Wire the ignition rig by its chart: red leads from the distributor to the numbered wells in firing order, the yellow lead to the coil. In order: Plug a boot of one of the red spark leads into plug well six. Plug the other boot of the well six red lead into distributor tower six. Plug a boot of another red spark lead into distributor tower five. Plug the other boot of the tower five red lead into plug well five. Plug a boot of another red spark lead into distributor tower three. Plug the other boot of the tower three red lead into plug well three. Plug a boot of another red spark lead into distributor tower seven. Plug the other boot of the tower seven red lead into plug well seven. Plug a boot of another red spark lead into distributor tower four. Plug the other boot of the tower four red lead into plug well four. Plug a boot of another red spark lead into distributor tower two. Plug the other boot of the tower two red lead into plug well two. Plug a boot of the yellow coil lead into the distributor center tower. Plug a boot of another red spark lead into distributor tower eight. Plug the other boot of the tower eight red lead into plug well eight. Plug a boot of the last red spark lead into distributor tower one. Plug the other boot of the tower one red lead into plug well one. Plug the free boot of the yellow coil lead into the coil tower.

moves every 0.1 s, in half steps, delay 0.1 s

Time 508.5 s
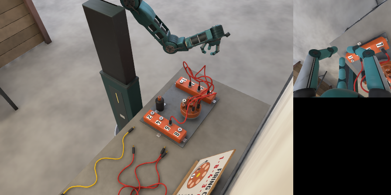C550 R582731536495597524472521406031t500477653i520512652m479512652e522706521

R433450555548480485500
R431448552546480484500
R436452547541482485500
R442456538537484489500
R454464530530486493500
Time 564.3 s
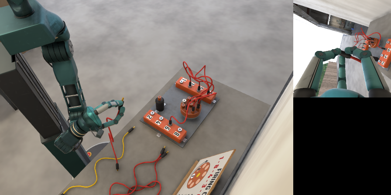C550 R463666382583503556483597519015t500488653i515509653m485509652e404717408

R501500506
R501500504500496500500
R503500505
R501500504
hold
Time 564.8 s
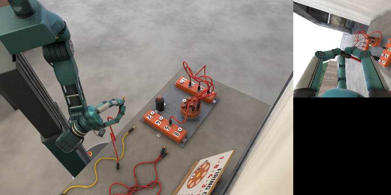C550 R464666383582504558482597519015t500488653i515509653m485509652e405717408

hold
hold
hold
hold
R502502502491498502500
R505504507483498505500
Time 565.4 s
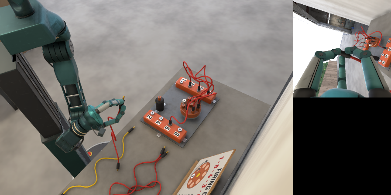C550 R463666383582504558482597519015t500488653i515509653m485509652e405718408

R506506509477496506500
R506508511470494509500
R508512512461494511500
R512516514455492512500
R513518517451490511500
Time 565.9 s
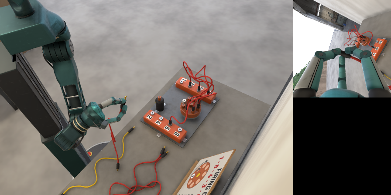C550 R465669386579523558475597495015t500488653i515509653m485509652e407715402

R513520517447490510500
R515522519445490510500
R516524521445490510500
R518528526446488508500
R521534530446488506500t500500499
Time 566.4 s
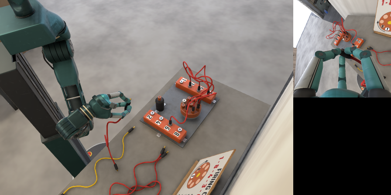C550 R469676390570555545469580449014t500488653i514508652m485509652e412711394

R526540535446490504500
R529548542449492501500
R535558553458494496500
R539568562468494496500
R540574567476494498500
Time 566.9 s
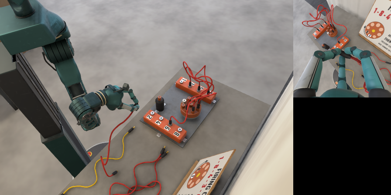C550 R476688400566572520473548417014t500487652i514508652m485509652e419713401

R541574565480492500500
R538572566477488502500
R534570567473482501500
R530566569469478500500
R528562570467474500500
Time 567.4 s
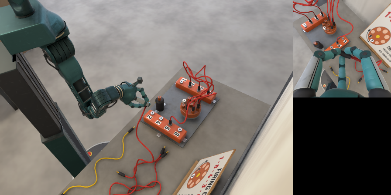C550 R486707417565575510483528406014t500488652i514508652m485509652e415720423

R528558568465472500500
R530556567465468500500
R535552565465466500500
R537550564464466497500
R541546563464466495500
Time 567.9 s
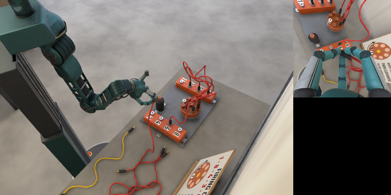C550 R494723435563577503509496400014t500487652i514508652m485509652e412722432

R541542563465466493500
R545538561465466489500
R547536562463466489500
R554534559463468489500
R560534558466470487500
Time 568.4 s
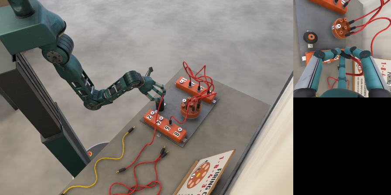C550 R505734451569573498536463415014t500488652i514508652m485509652e416721436

R569536554470474488500
R578536549472478489500
R589530537478484490500
R597526526483492491500
R599524515491500494500
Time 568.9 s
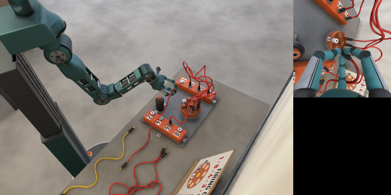C550 R524743464577564494548438438012t500488652i513508652m487508652e428718442

R592524507497504495500
R579522501500506498500
R566520496502508500500
R552516493502508500500
R540512493502508498500
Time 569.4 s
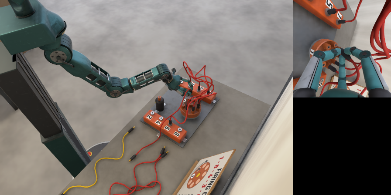C550 R546749467579561490544433440013t500488652i513508652m487508652e445710447

R525508495
R515504497502502500500
hold
R502498498
hold
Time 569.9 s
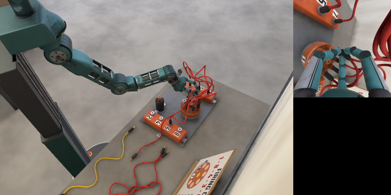C550 R553752466578561488542434438013t500488652i513508652m487508652e451706447

hold
hold
hold
hold
hold
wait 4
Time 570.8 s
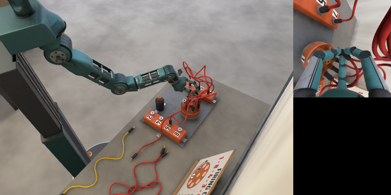C550 R553751465578561488542434438013t500488652i513508652m487508652e451706447

hold
hold
hold
hold
hold
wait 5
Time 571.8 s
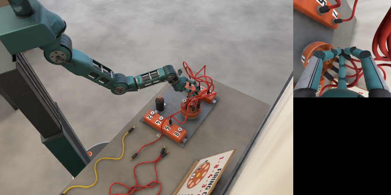C550 R553751465578561488542434438013t500488652i513508652m487508652e451706447

hold
hold
hold
hold
hold
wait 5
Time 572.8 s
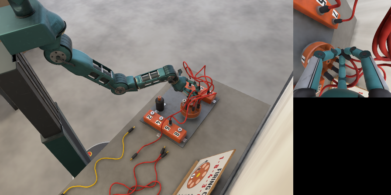C550 R553751465578561488542434438013t500488652i513508652m487508652e451706447

hold
hold
hold
hold
hold
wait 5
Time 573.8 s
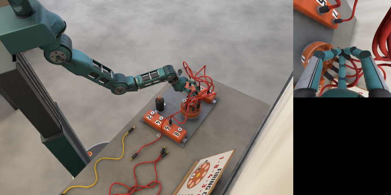C550 R553751465578561488542434438013t500488652i513508652m487508652e451706447

hold
hold
hold
hold
hold
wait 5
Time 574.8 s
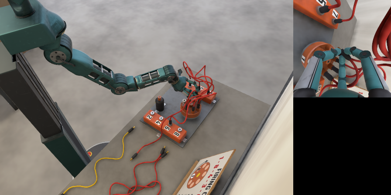C550 R553751465578561488542434438013t500488652i513508652m487508652e451706447

hold
hold
hold
hold
hold
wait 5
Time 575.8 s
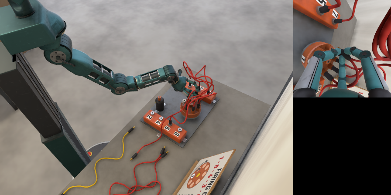C550 R553751465578561488542434438013t500488652i513508652m487508652e451706447

hold
hold
hold
hold
hold
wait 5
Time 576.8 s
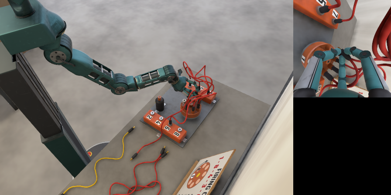C550 R553751465578561488542434438013t500488652i513508652m487508652e451706447

hold
hold
hold
hold
hold
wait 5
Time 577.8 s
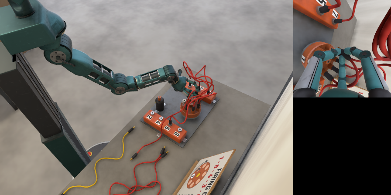C550 R553751465578561488542434438013t500488652i513508652m487508652e451706447

hold
hold
hold
hold
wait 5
R500500500496494501500
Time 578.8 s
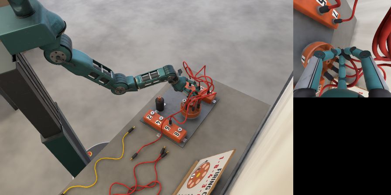C550 R553751465578561488542434438013t500488652i513508652m487508652e451706447

R500500498489486502500
R498500498485476503500
R497500495481470505500
R499500496479468504500
R499500496477466506500
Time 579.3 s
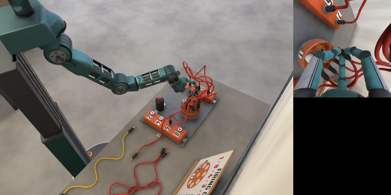C550 R553752465579562494552429452013t500488652i513508652m487508652e452705447

R499500496477464506500
R499498496477464506500
R499500496478466506500
R499500496481470505500
R499500496483474503500
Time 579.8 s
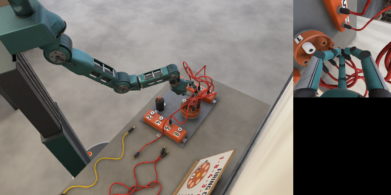C550 R552752465576565506565425486012t500488652i513508652m487508652e455703447

R500500498485480503500
R500498498491486502500
R500498500496492501500
hold
hold
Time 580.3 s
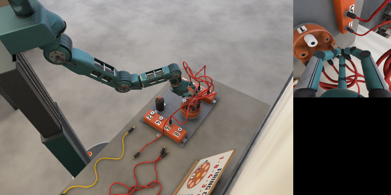C550 R552752464573567511567426505012t500488652i513508652m487508652e457701447

hold
hold
hold
hold
hold
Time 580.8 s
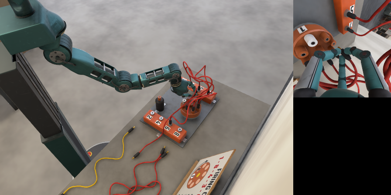C550 R552752464573567511567426505012t500488652i513508652m487508652e457701447

hold
hold
hold
hold
hold
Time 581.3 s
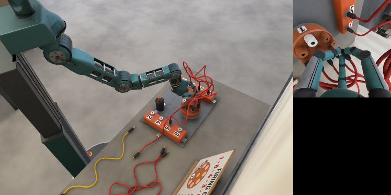C550 R552752464573567511567426505012t500488652i513508652m487508652e457701447

hold
hold
hold
hold
R501514496492492499500
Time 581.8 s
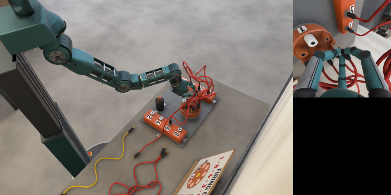C550 R552752464573567511567426505012t500488652i513508652m487508652e457701447

R501526494488488498500
R501524496492490499500
R500514500
R500512500
R500510500
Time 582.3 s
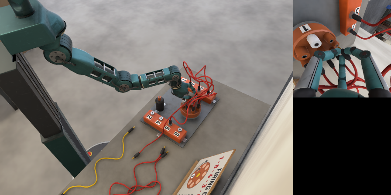C550 R552756464573567512566426513012t500488652i513508652m487508652e457701447

R500508500
R500510500
R500512500500500502500
R500510500
R500512500
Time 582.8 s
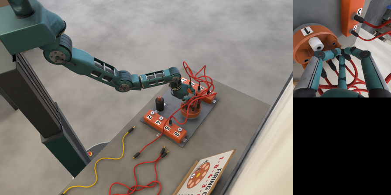C550 R552758464573567512566426513012t500488652i513508652m487508652e457701447

R500512500500500502500
hold
hold
hold
hold
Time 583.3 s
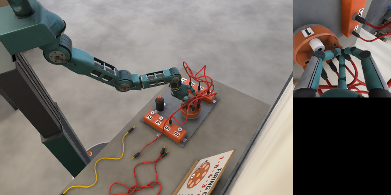C550 R552760464573568511566426513012t500488652i514508652m487508652e458700447

R498504500t500494501i502501501m497502501
Rt500492501i506503501m494504501
R502496500m493504501
R504486501t500496500
R506482501502502500500i501501500m496502501
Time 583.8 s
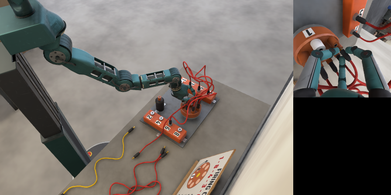C550 R552760464572568511567427513023t500481653i517510653m483510652e458700447

R504482501
R504480499
R504482499m499500500
R504488499
R502494500
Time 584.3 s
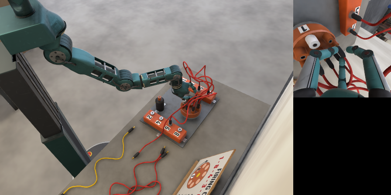C550 R553756464572568511567427512027t500479653i519511653m480511653e458700447

Rm500500499
hold
Rm501500500
hold
hold
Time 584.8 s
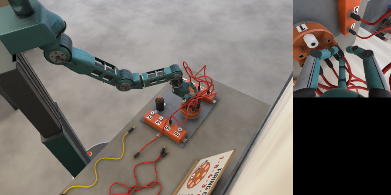C550 R553755464572568511567427512026t500479653i519511653m481511652e459700447

Ri492495500m509495500
Ri481489489m519489489
Ri481489489m519489489
Ri482489488m518489488
Ri482490487m518490487
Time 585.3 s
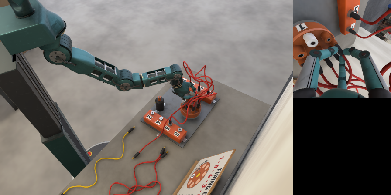C550 R553755464573568511567427512014t500478653i510506650m489506650e459699447

hold
hold
hold
hold
R504506501
R510512502
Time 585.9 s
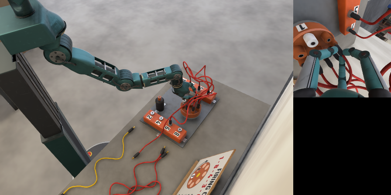C550 R553755464572568511567427512014t500478653i509505649m489506650e459699447

R510518502
R508526501
R508530501
R508534501
R508532501
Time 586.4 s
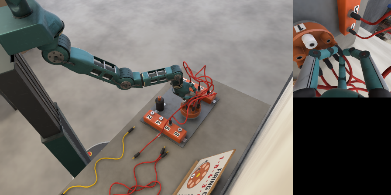C550 R554756464573568511567426512014t500478652i509505649m489506650e461697448

hold
R504514501
R502506500
R502502500
R500498500
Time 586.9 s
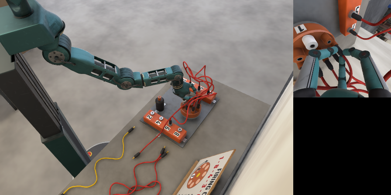C550 R554757464572568511567427512014t500478652i509505649m489506650e461698448

hold
hold
hold
hold
R502498500
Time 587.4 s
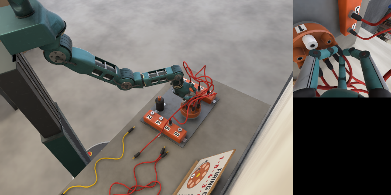C550 R554756464572568511567427512014t500478653i509505649m489506650e460698448

hold
hold
Rt500499500i513507504m489507503
Ri515509504m487508503
Ri517510504m486508503
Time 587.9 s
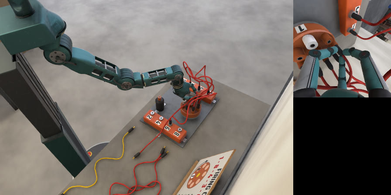C550 R554756464572569511568427512015t500477652i510506649m489507650e460698448

Ri506504502m488507503
Ri499499500
Rm492505502
hold
hold
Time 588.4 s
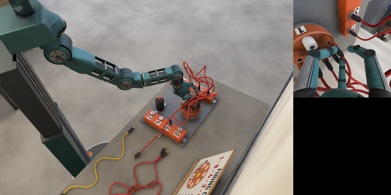C550 R554757465572568511567427512032t500477652i522513653m479512653e460698448

R483478493t500496500i502501500m491505501
R461458491
R436444496500502500500t500498500
R416432503
R394434521m495503499
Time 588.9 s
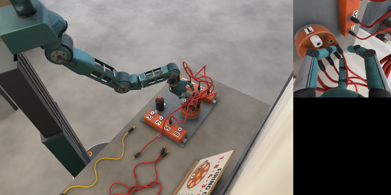C550 R548752465571569511568428512039t500473653i523513653m474515654e453704447

R381462537498498498500m503499499
R399492516484482497500m506496499
R423514477469464494500
R436522449458456496500
R435520437458454498500m502499500
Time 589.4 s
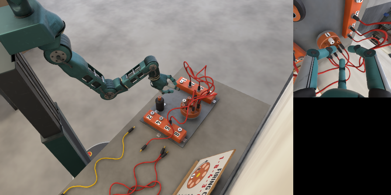C550 R522743467573567513563427527038t500474653i523513653m475514653e433716446

R430516428457456502500
R429514424458460508500
R434518420456466516500
R439522415457472521500
R444526408460478527500
